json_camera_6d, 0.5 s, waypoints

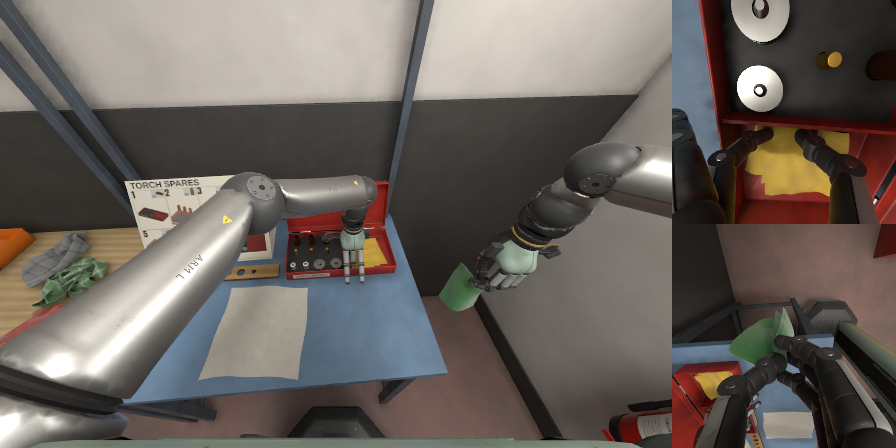R 354 136 540, -10 72 69, 9 70 -71, 0, tips 0 -8 146, 23 -1 145, 0 9 149, -23 -4 144. L 51 115 787, 0 70 71, -8 -71 70, 23, tips 0 21 145, 23 -102 130, 0 -20 146, -23 -102 129. Base. Head 0 45. Camera 669, 0 -70 -71
{"right": {"position": [0.354, 0.136, 0.540], "rotation": [0.991, 0.010, 0.132, 0.087, 0.699, -0.710], "gripper": 0.000, "thumb": [0.000, -0.008, 0.146], "index": [0.023, -0.001, 0.145], "middle": [0.000, 0.009, 0.149], "ring": [-0.023, -0.004, 0.144]}, "left": {"position": [0.051, 0.115, 0.787], "rotation": [-0.997, 0.057, -0.060, -0.083, -0.711, 0.698], "gripper": 0.023, "thumb": [0.000, 0.021, 0.145], "index": [0.023, -0.102, 0.130], "middle": [0.000, -0.020, 0.146], "ring": [-0.023, -0.102, 0.129]}, "base": [0.000, 0.000, 0.000], "head": [0.000, 0.785]}

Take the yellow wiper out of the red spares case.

{"right": {"position": [0.354, 0.136, 0.540], "rotation": [0.991, 0.010, 0.131, 0.087, 0.699, -0.710], "gripper": 0.000, "thumb": [0.000, 0.003, 0.140], "index": [0.023, -0.001, 0.145], "middle": [0.000, -0.003, 0.145], "ring": [-0.023, -0.004, 0.144]}, "left": {"position": [0.051, 0.119, 0.791], "rotation": [-0.997, 0.057, -0.059, -0.082, -0.712, 0.698], "gripper": 0.023, "thumb": [0.000, 0.021, 0.145], "index": [0.023, -0.102, 0.130], "middle": [0.000, -0.020, 0.146], "ring": [-0.023, -0.102, 0.129]}, "base": [0.000, 0.000, 0.000], "head": [0.000, 0.785]}
